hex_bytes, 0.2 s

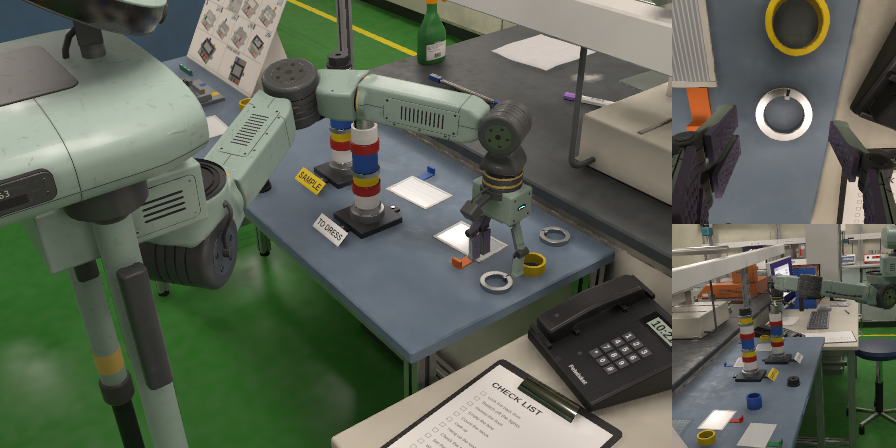R 232 786 1110, 1 100 0, 62 0 -78, 72. Base. Camera 843, -3 53 84, 100 6 0

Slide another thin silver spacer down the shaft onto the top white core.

8008038F2800800800666800800800
